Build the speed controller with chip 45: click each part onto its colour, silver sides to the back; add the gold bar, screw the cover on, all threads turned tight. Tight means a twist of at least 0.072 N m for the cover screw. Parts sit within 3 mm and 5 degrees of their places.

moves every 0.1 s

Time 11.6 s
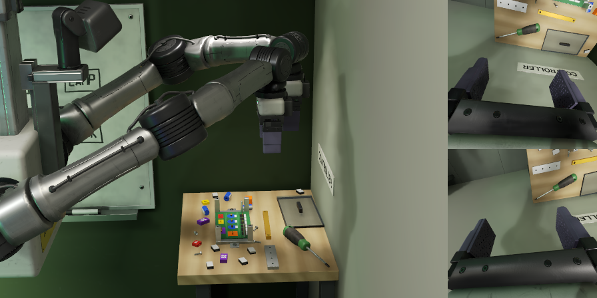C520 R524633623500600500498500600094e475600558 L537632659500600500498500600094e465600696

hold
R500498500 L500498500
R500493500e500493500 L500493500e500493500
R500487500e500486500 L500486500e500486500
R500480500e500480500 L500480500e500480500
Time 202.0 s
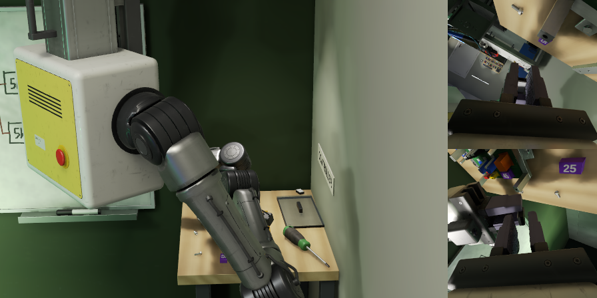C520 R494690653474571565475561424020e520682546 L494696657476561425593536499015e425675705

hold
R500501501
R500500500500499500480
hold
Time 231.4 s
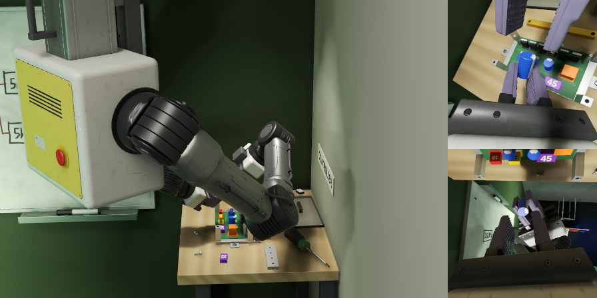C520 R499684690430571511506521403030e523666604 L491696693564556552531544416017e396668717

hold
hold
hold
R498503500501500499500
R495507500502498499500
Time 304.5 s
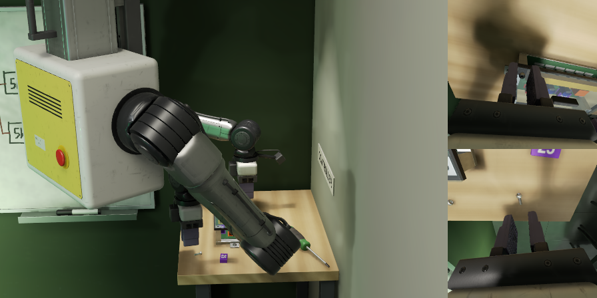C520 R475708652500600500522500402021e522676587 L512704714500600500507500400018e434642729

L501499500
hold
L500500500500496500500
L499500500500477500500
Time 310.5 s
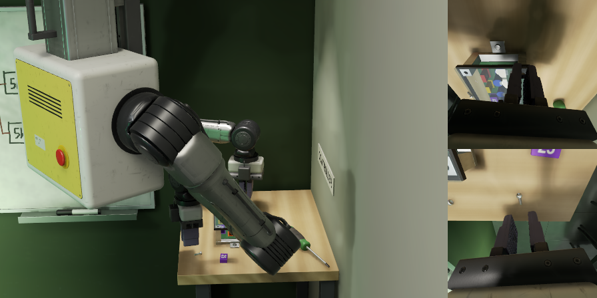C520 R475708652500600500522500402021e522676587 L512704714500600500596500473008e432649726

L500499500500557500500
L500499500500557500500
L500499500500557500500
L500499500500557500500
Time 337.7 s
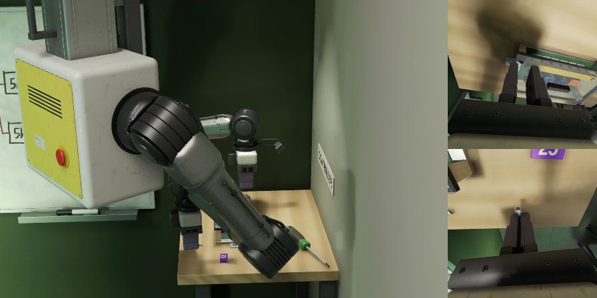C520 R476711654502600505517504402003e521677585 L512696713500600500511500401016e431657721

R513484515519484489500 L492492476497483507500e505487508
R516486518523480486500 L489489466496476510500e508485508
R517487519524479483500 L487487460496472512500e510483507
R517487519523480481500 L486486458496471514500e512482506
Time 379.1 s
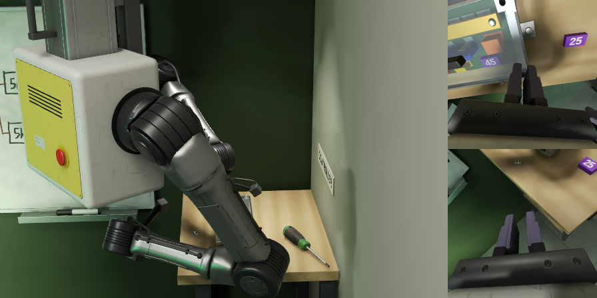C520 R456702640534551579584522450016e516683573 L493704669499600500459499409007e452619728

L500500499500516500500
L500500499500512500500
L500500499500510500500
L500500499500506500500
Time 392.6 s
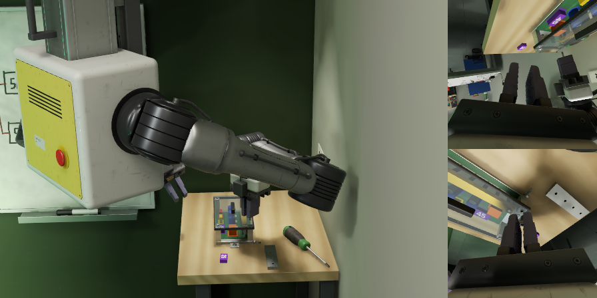C520 R514698669500600499573499432008e547645595 L469689679550572452586465537015e366654721

hold
hold
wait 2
R500501500
R500502500
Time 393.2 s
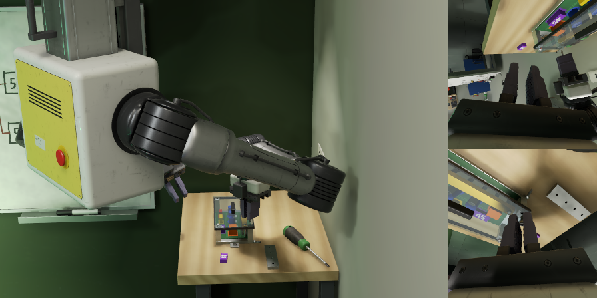C520 R513699669500600500573500432008e546645595 L469689679550572452586465537015e366654721

R500504500
R500505500
R500506500
R500506500
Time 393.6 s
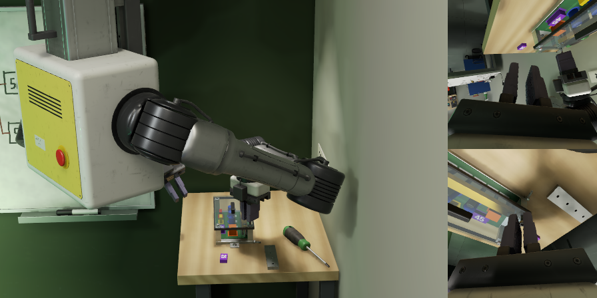C520 R514701669500600500573500432008e546646595 L469689679550572452586465537015e366654721

R500505500
R500504500
hold
hold
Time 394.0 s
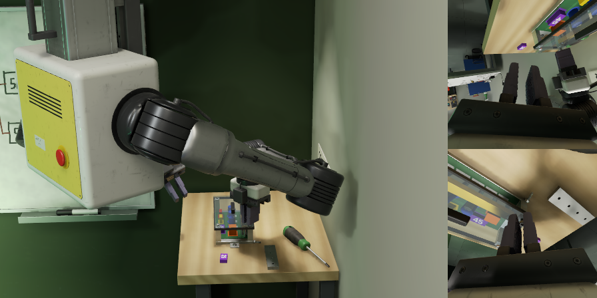C520 R514703669500600500573500432008e546647595 L469689679550572452586465537015e366654721

hold
R500501500
R500503500
R500504500
R500503499500504500500
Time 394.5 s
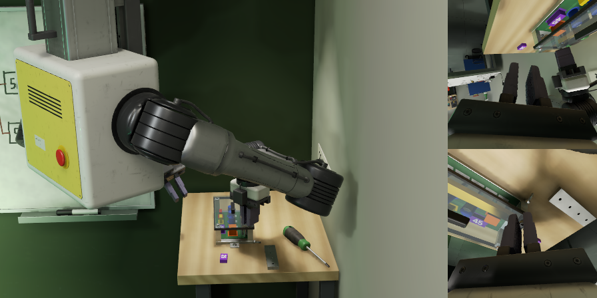C520 R513703669500600500573500432008e545647595 L469689679550572452586465537015e366654721

R500502499501521500500
R500502499500540500500
R500502499500551500500
R500502499500554500500
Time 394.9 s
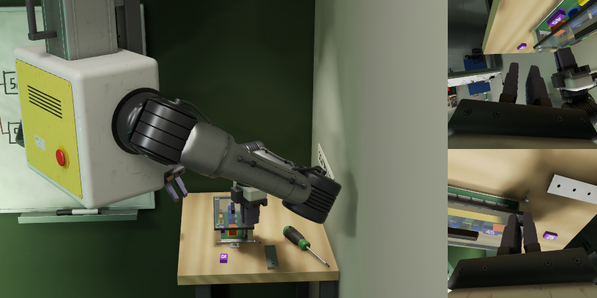C520 R513703669500600500534500406008e543652593 L469689679550572452586465537015e366654721

R500502499500554500500
R500502499500554501500
R500502499500554501500
R500502499500554500500
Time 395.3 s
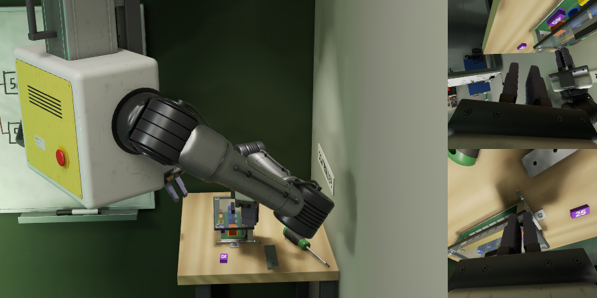C520 R513703669500600500460500408008e539659591 L469689679550572452586465537015e366654721

R500502499499554500500
R500502499499554500500
R500502499500554500500
R500502500500554500500
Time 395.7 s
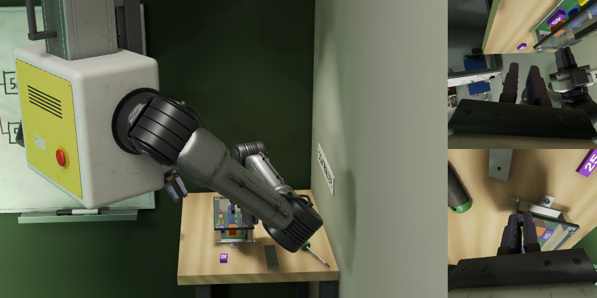C520 R513703669500600500408500461008e533666590 L469689679550572452586465537015e366654721

R500502500500555500500
R500502500500554500500
R500502499500554501500
R500502499500554500500
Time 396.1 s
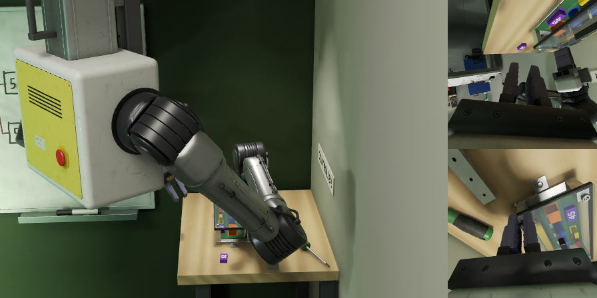C520 R513704669500600500407500536008e524673590 L469689679550572452586465537015e366654721

R500501500500554500500
R500501500500554500500
R500501500500554500500
R500501499500554501500e473513502
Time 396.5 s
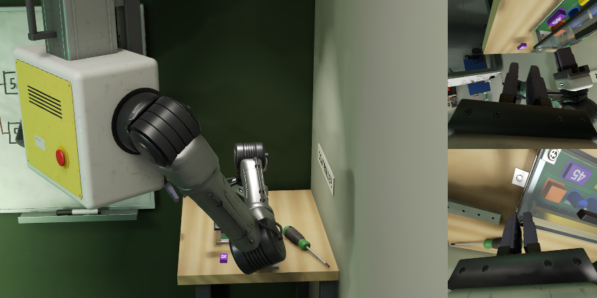C520 R513704669500600500457500590008e514680591 L469689679550572452586465537015e366654721

R500501499500554500500
R500501499500551500500
R500501499500533500500
hold
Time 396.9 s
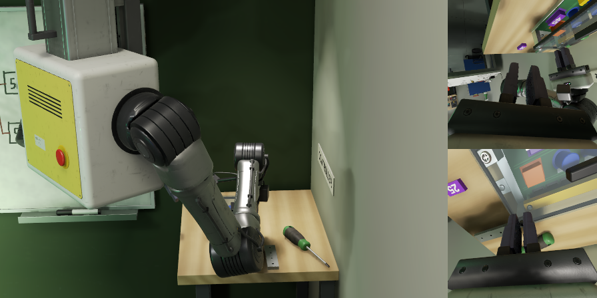C520 R513704669500600500521500598008e503684592 L469689679550572452586465537015e366654721

hold
hold
R500501499500500500510
R500501499500500500507
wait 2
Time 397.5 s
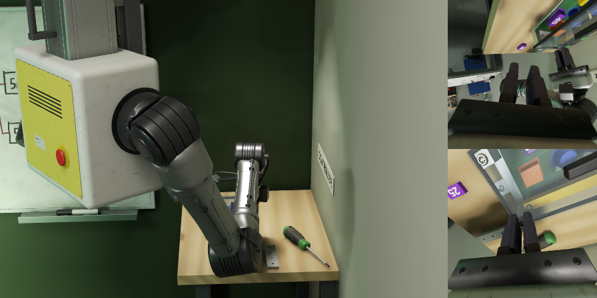C520 R513704669500600500523500597008e503684592 L469689679550572452586465537015e366654721

hold
hold
R500500501
R500501501
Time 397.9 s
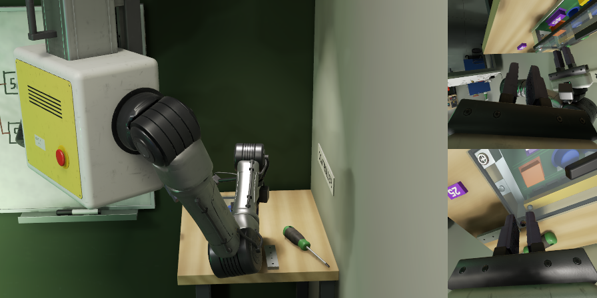C520 R513704669500600500523500597015e503684592 L469689679550572452586465537015e366654721

R500501501500488500500
R500500500500467500500
R501499500500451500500
R502500500500445500500e534486495
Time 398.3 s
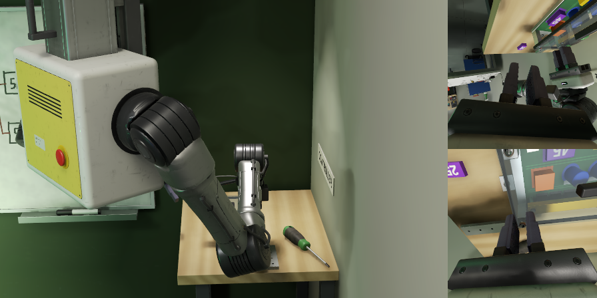C520 R513704669500600500483500599015e509682591 L469689679550572452586465537015e366654721

R501500500500444500500
R500500499500444500500
R499500500500444500500
R500500500500444501500
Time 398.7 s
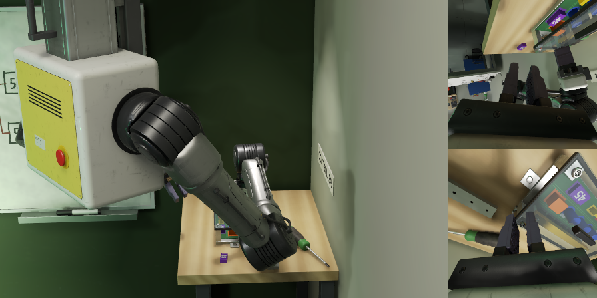C520 R513704669501600500417500556015e522675590 L469689679550572452586465537015e366654721

R501499500500445501500
R501499500500444500500
R499500500500444500500
R500500500500444500500
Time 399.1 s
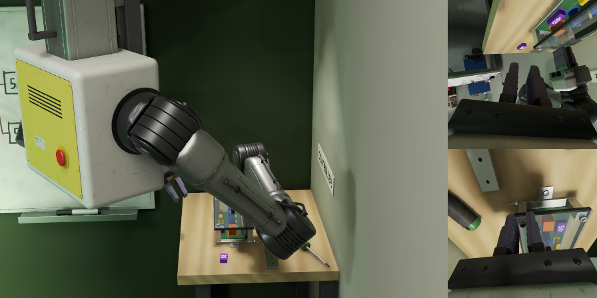C520 R513704669500600500402500479015e531668590 L469689679550572452586465537015e366654721

R500500501500444500500
R500500500500444500500
R500500500500444500500
R500499500500444500500
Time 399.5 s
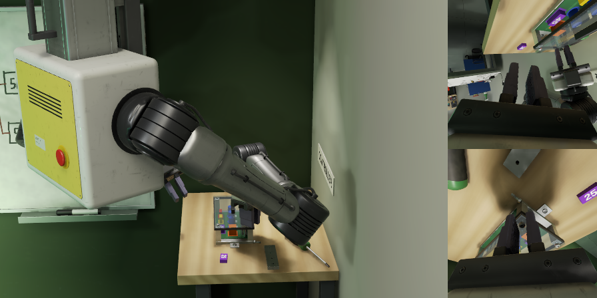C520 R513704669500600500447500415015e538660591 L469689679550572452586465537015e366654721

R500499500500444500500
R500500500500444500500
R500500500500444500500
R500500500500444500500
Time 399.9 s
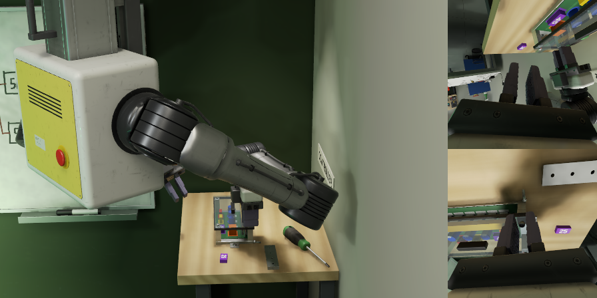C520 R513704669500600500524500403015e543653593 L469689679550572452586465537015e366654721

R500500500500444500500
R500500500500444500500
R500500500500459500485
R500500500500486500500
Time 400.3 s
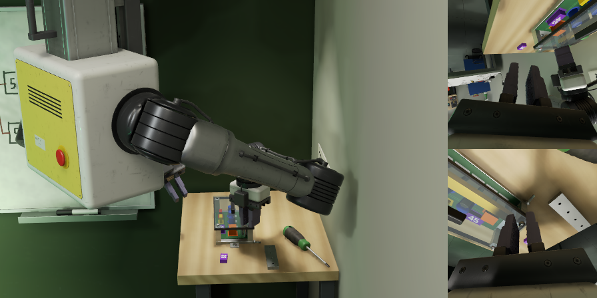C520 R514704669500600500582500443015e546646595 L469689679550572452586465537015e366654721

R500500500500515501500
R500500500500538501500
R500500500500550500500
R500500500500554500500
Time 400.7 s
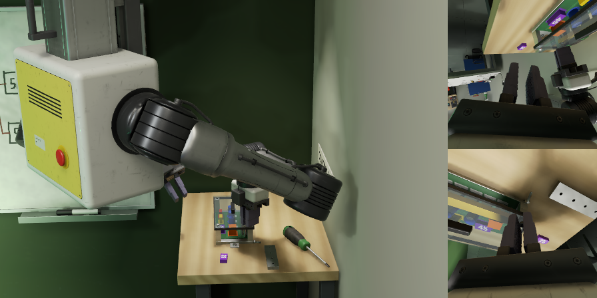C520 R513704669500600500552500415008e544650594 L469689679550572452586465537015e366654721

R500500500500555500500
R500500500500555500500
R500500500500555500500
R500500500500555500500
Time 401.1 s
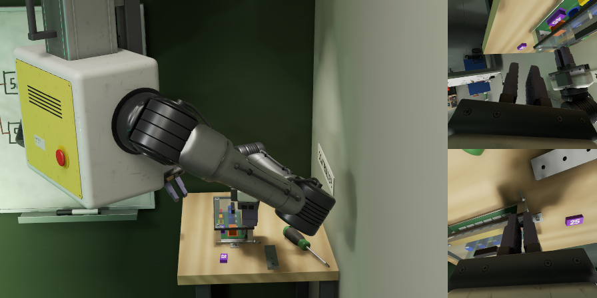C520 R513704669500600500476500403008e540657592 L469689679550572452586465537015e366654721

R500500500500555500500
R500500500500554501500
R500500500500554501500e487515497
R500500500500555500500
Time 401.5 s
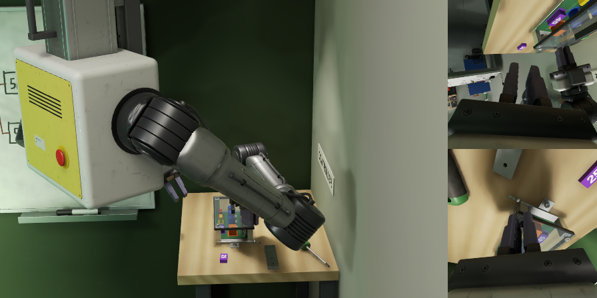C520 R513704669500600500415500447008e534664590 L469689679550572452586465537015e366654721

R500500500500555500500
R500499500500555500500
R500499500500554500500
R500499500500554501500
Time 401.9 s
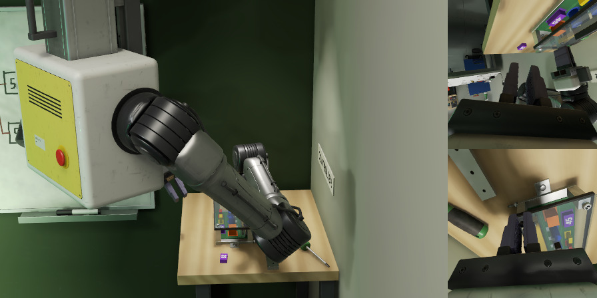C520 R513704669500600500403500523008e527672590 L469689679550572452586465537015e366654721

R500499500500555501500
R500499500500555500500
R500499500500555500500
R500499500500554500500
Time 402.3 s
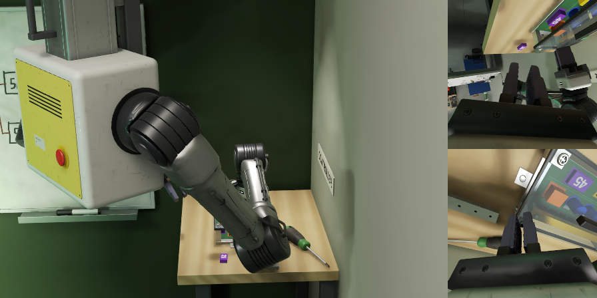C520 R513704669500600500448500585008e516678590 L469689679550572452586465537015e366654721

R500499500500554500500
R500499500500555500500e472511504
R500499500500543500500
R500499499500522500500
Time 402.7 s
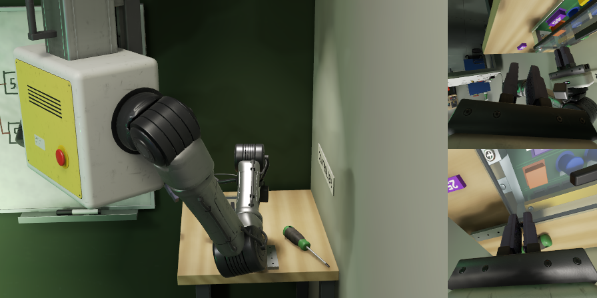C520 R513704669500600500518500598008e505683592 L469689679550572452586465537015e366654721

hold
hold
hold
R500499500500493500510
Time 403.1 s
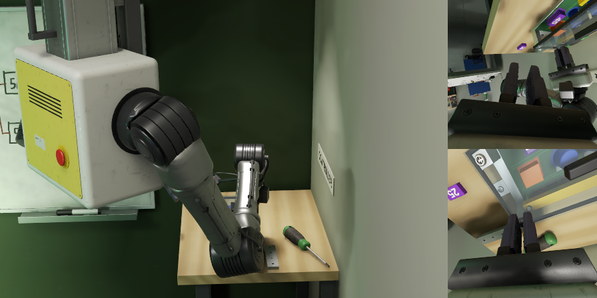C520 R513704669500600500524500597008e504683592 L469689679550572452586465537015e366654721

R500499500500485500507
R500499500500469500500
R500500500500455500500
R501500500500446500500
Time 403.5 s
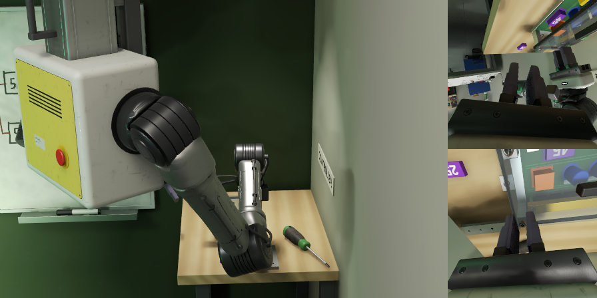C520 R513704669500600500484500599015e510681591 L469689679550572452586465537015e366654721

R501500500500445500500
R500500500500445500500e530483497
R499500500500446501500 Le499503497
R500500500500446501500
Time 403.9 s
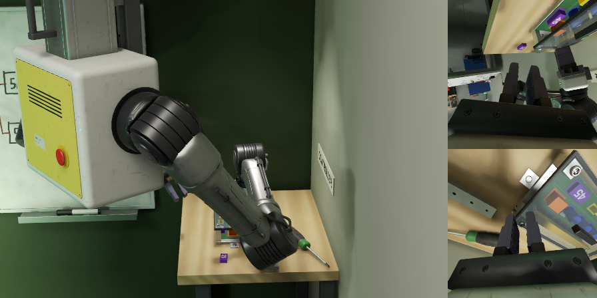C520 R513704669500600500419500558015e522675590 L469689679550572452586465537015e366654721

R500500500500445500500
R500500500500445500500
R500499500500445500500
R501500500500446500500
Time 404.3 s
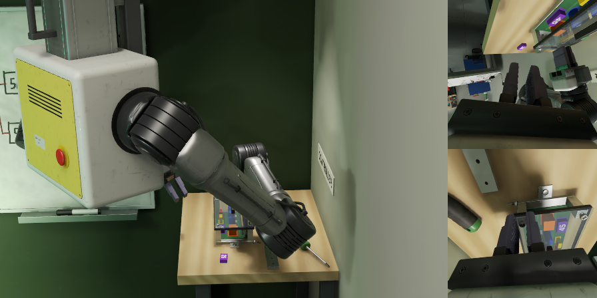C520 R513704669500600500401500483015e531667590 L469689679550572452586465537015e366655720

R500500500500446500500
R500500500500446500500
R500499500500445500500
R500499500500445500500
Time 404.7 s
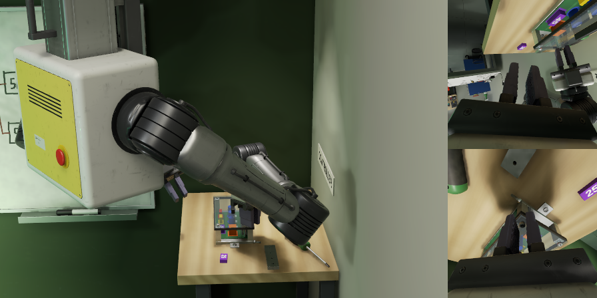C520 R513704669500600500441500419015e538660591 L469689679550572452586465537015e366655720

R500500500500445500500
R500500500500445500500
R500500500500445500500
R500499500500446500500
